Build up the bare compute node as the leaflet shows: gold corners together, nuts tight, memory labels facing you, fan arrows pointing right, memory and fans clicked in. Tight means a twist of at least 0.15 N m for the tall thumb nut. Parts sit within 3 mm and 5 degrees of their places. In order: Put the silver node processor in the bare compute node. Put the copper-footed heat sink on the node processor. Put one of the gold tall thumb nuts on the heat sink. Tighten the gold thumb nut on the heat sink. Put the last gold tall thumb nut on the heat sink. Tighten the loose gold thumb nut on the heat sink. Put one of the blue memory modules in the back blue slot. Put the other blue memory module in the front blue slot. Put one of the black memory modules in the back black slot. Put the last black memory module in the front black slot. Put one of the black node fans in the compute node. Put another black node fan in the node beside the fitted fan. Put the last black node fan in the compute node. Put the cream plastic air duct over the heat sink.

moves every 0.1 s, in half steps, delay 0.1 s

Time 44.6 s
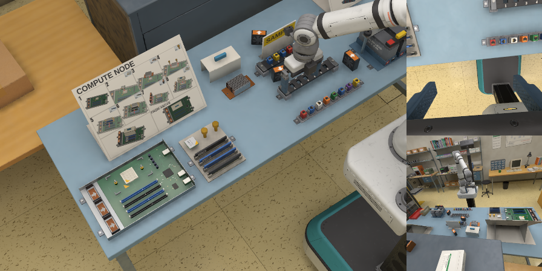C557 R554819501499600499585501553110e631716470

hold
B500500504
B499500514
B498500530
R501500497 B498500549
B497500565
R499500498 B497501580
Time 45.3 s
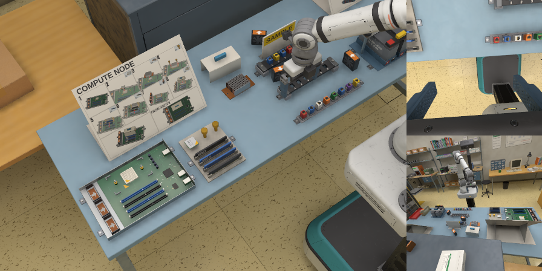C557 R553819496499600499582501557110e630716469

B497501592
R501498497 B497502601
B497501607
R499500498 B496501606
B497503601
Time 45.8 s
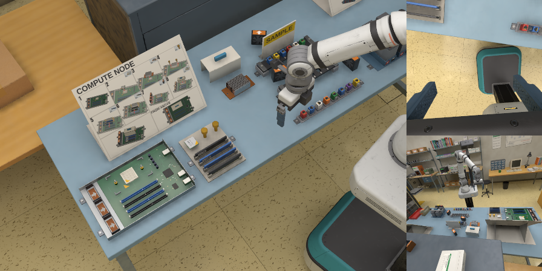C557 R547819467500600499565501576110e629716460

B500505594
B498503580
R502500503 B497501564
R508496505 B498503546
B499504530
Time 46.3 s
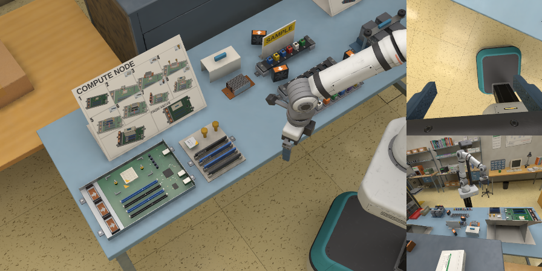C557 R547819444500600499548501588110e628716454

R494504501 B502503523
B509503527
B517504533
B524504539
B531503546
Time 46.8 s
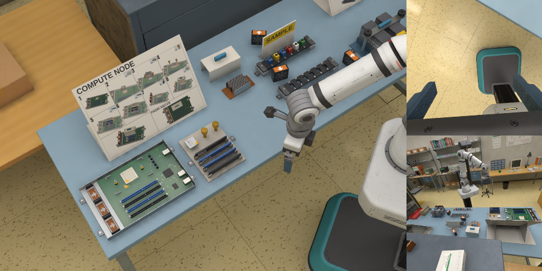C557 R542819433500600499539501592110e621716453

B538504555
B543504564
B546503572
R504498502 B550504582
B555507587
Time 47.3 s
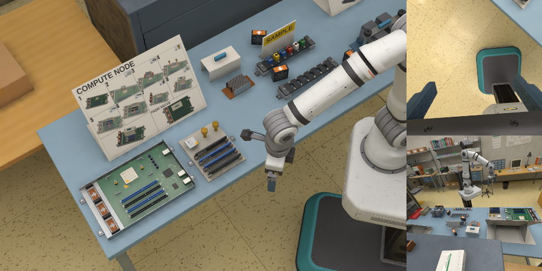C557 R529819419500600499520501598110e600716452

R490506492 B554505588
B551503589
B550507590
B549511578
B542507569
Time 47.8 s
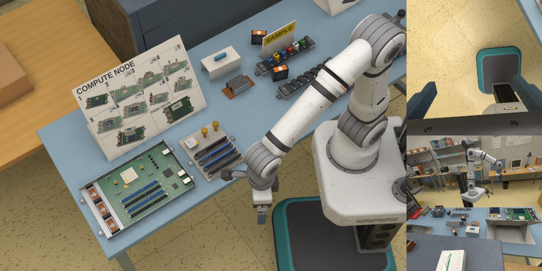C557 R517818395500600498493502600110e579716446

B538507564
B535512544
B529513533
R497504495 B522511526
B516512517
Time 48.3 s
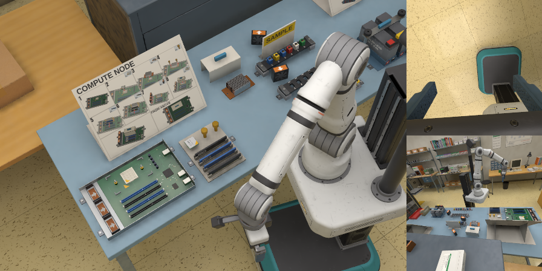C557 R511820371501600500471500596110e562716438

R500498504 B507514502
R497504495
hold
hold
hold
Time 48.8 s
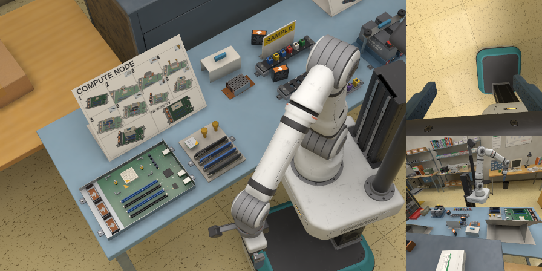C557 R510819368501600499467501594110e557716436

hold
hold
hold
hold
hold
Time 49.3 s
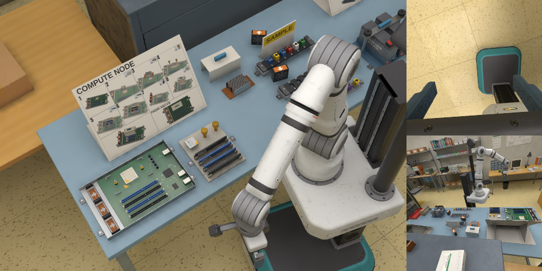C557 R510819368501600499467501594110e557716436

R491508520500498500460 B500500500
R483518544500496500460
R467530572500494500460
R463536596500494500460
R460542610500492500460
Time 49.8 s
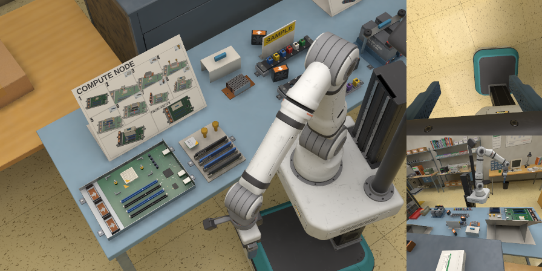C557 R505824380501600499464501593090e557716440

R453546614500490500467
R453546614503490501500
R454546616503492501500
R454546616503492501500
R453546614501490502500
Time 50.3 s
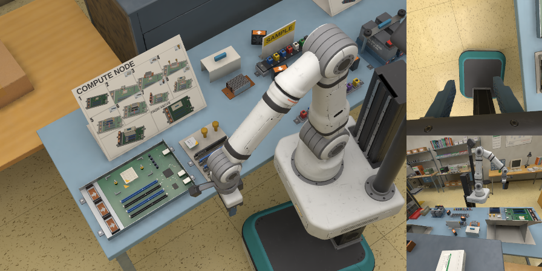C557 R493836410501600499457502590052e554716444

R453546614501490502500
R454546616503492501500
R452546615503492501500
R452546615503490501500
R452546615501490502500
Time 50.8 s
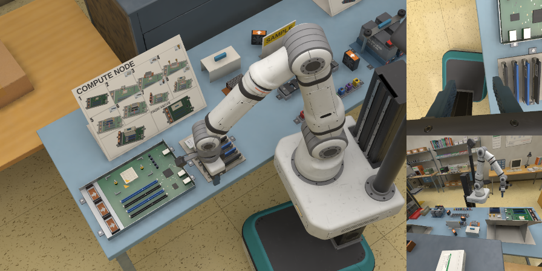C557 R481848440501600499449502586052e538719448

R452546615501490502500
R452546615503490501500
R453548614503492501500
R453548610503492501500
R457546600501492502500
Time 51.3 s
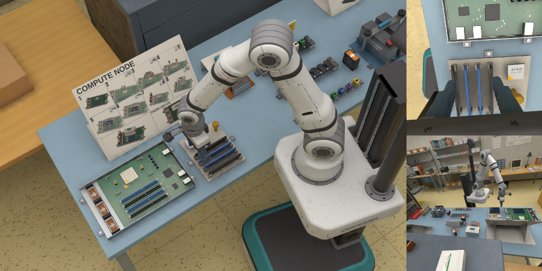C557 R469860468501600499443501582052e523725459

R471544570501494502500
R486538537
R494522513
R498508504
hold
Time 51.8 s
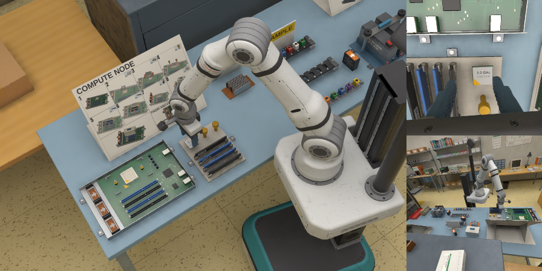C557 R463870484500600499440501580052e512733469

hold
R499518513500502500500
R499536524500506500500
R499550524500506500500
R501552516
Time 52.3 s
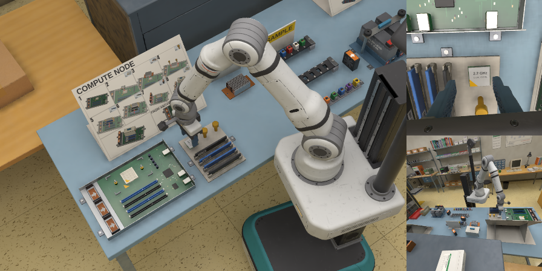C557 R463875487500600499442501581052e507738472

R501544506
R501530502
R500514500
hold
R500500500
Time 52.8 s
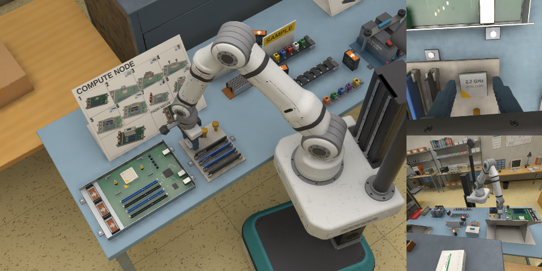C557 R463884488500600500442500582052e503742474

R502500499500502500481
hold
hold
hold
hold
hold
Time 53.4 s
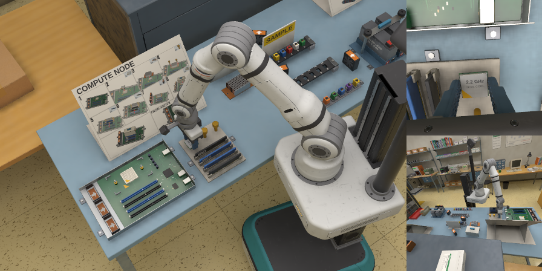C557 R463884488500600500443500582039e503742474

R500500500500500500493
R500500500500500500504
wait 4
R498480501
R494460499500504500500
R480452487501518502500
R459456476500536500500
R433470464500556500500
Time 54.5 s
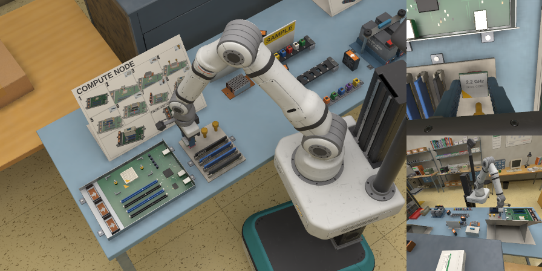C557 R460876486499600500451500587039e506738472

R414484453500572500500
R404494445500582500500
R398498443500586500500
R396500443501588502500
R396500443501588502500
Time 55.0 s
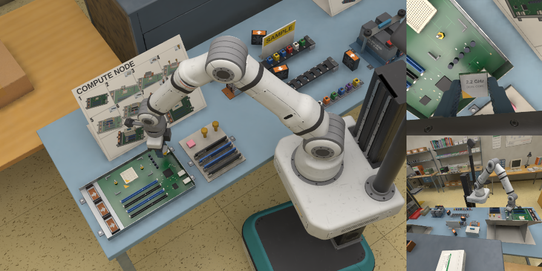C557 R433873471500600500527500596039e496746462

R398500443499588503500
R405502446499582503500
R421516457499568503500
R441530466499552503500
R468540482498528501500
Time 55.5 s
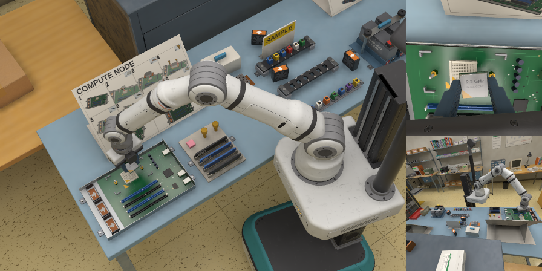C557 R412875459500600500579500562039e486757456

R490538495500510500500
R501522502
R501506502
hold
hold
R502508499
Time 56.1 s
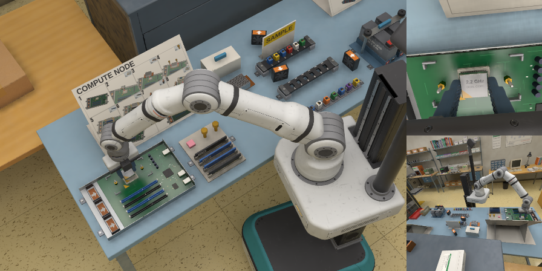C557 R409881458500600500584500555039e481764455

R504514495498500501500
R504516495
R502512499
R500506500
hold
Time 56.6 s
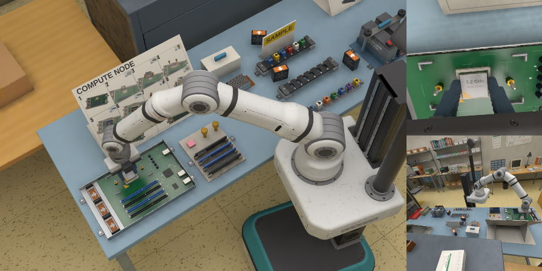C557 R409884457500600499584501555039e480765455

hold
R500500500500500500510
R500500500500500500508
hold
hold
R500490500
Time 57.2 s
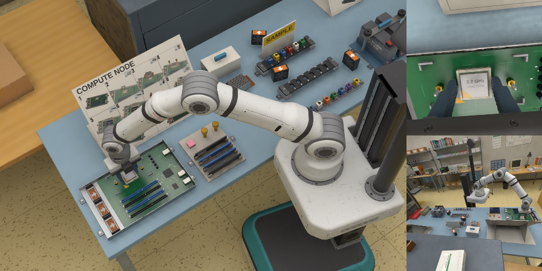C557 R409884457500600499584501555047e480765455

R500470500
R509452506500496500500
R525442517500490500500
R549454537500482500525
R574474558500470500500
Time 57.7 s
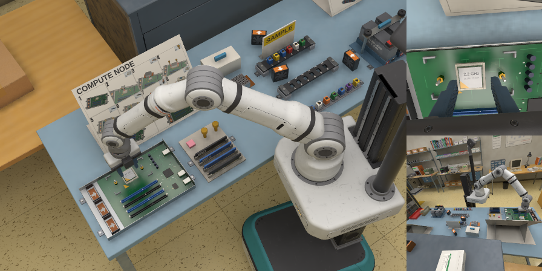C557 R413874460499600499581501559047e487756457

R592488572502462499500
R600492577502458499500
R603492577499458498500
R603494577499458498500
R601494578502458499500
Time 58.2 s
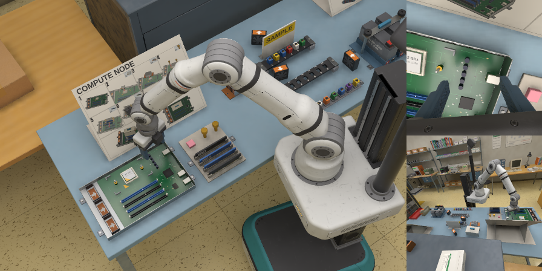C557 R435872477499600499558501581072e498744465

R600494577502458499500
R602492576501458497500
R603494577501458497500
R601494578502458499500
R599494579502458499500
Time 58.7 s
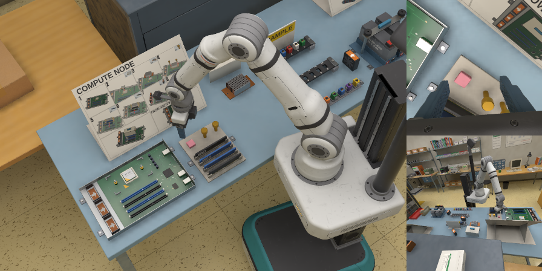C557 R462870498500600500522500597072e512735476

R598494580501458497500
R595496584499456498500
R586496592500456500500
R575496602502458499500
R566498610502458499500
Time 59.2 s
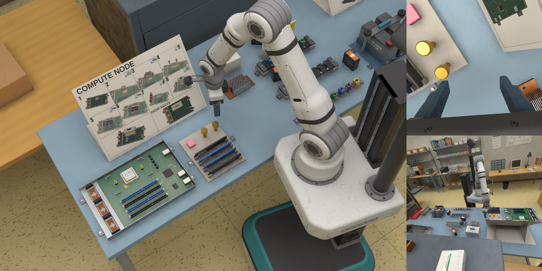C557 R488869520499600499483500598072e526731487

R563500612502458499500
R559504609502460499500
R554512601502464499500
R538524575502474499500
R518536540502486499500
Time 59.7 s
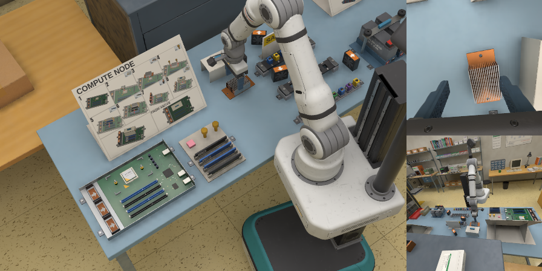C557 R504869548499600500448500585072e535735502

R504532514
R499516503
R501502502500500500500
hold
hold
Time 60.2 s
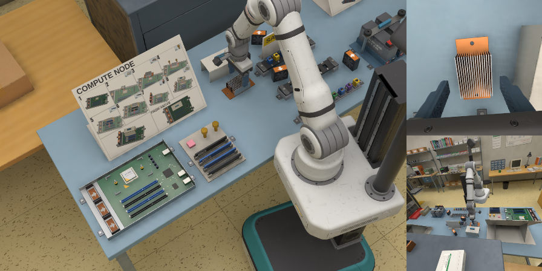C557 R507875553499600500443499582072e534740508

R497514499
R496528500
R497536502
R498536501
R500532500
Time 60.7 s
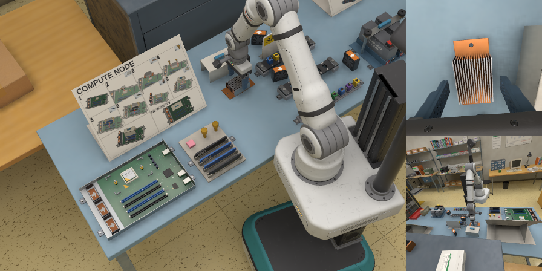C557 R506880554499600500443500582072e533743510

R500526500
R500514500
hold
hold
R500500500500500500474
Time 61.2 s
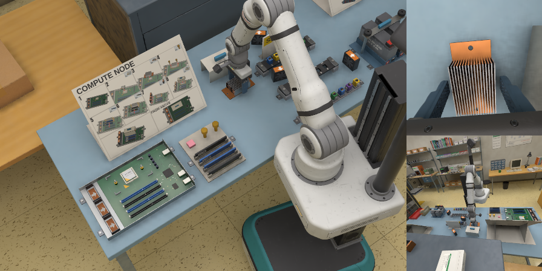C557 R506886554499600500443499582072e531746513

hold
hold
hold
hold
hold
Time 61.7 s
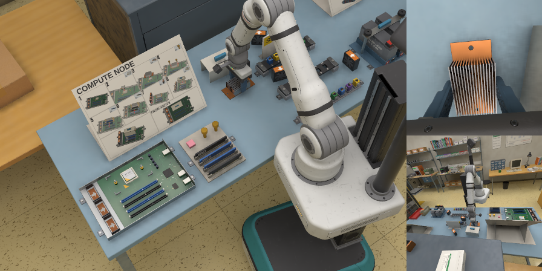C557 R506886554500600500443500582056e531746513

hold
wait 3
R500476500
R500452500
R500430500
R502420499
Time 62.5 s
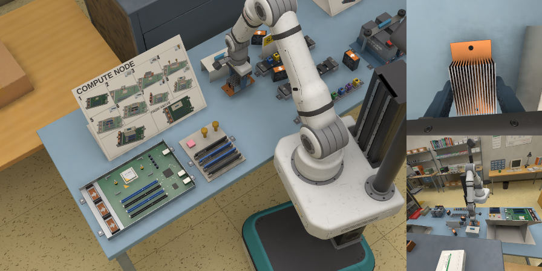C557 R506877554499600500443499582056e534741509

R500416500
R499420494
R485436472
R470454445
R451478415
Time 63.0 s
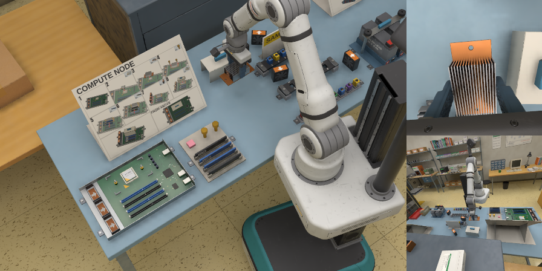C557 R504860550499600500443499582056e538732499

R439498394
R430508388
R425508391
R420506394500502500500
R415506398
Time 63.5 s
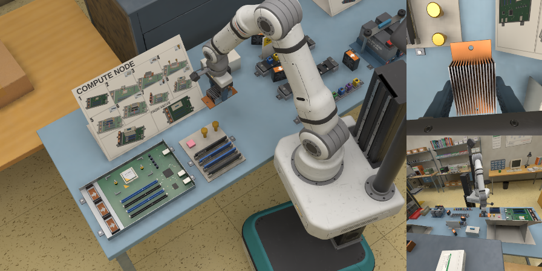C557 R487860522500600500443500582056e531728485

R405508404
R399508410
R396508414
R394508418499502503500
R392510419
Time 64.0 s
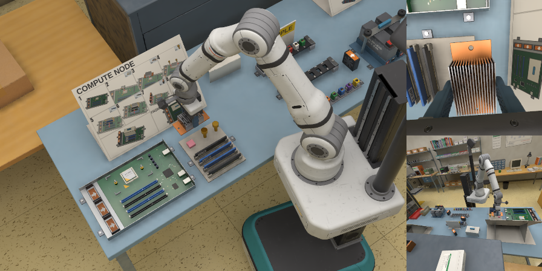C557 R461863497500600500443500582056e517731474

R392512419
R392514419498500501500
R394514420
R394512420
R392512419
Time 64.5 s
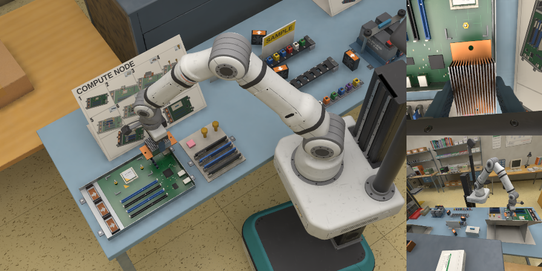C557 R430867473500600500444500583056e497744462

R395514422499502503500
R403516428
R433524450
R464530473
R486520492
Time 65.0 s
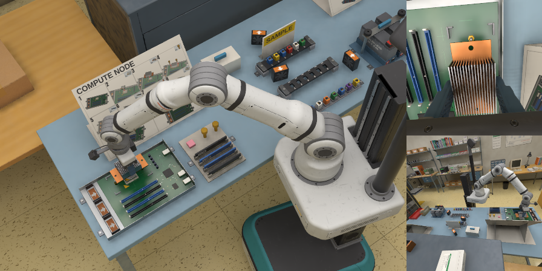C557 R410872457500600500445500583056e486756455

hold
hold
hold
R500504500
R500512500501502497500
R502516499
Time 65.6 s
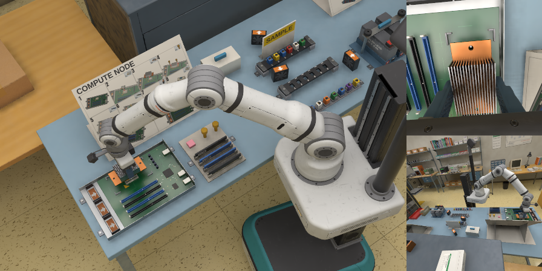C557 R409875457499600499445500583056e483760454

R500516500500500500500
R500516500
R502516499
R502510499
hold
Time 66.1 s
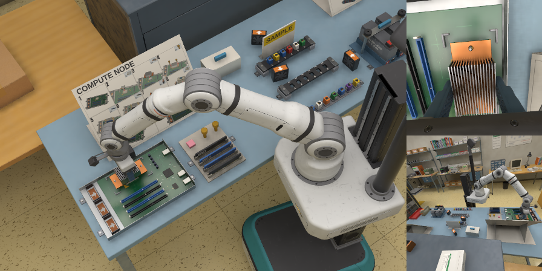C557 R409880457500600499445500584056e482763454

hold
hold
hold
R500502500500500500510
hold
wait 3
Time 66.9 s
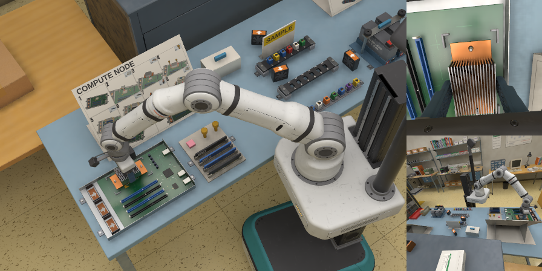C557 R409880457500600499445500584066e482763454

hold
R501488502
R501466502
R511450507500498500500
R529444517500496500500
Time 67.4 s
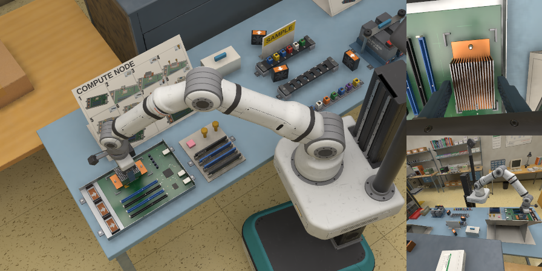C557 R410875457500600500445500583066e484759455

R557456535500494500470
R585478553500490500500
R606492564500488500500
R611496568500488500500
R611496568501488497500
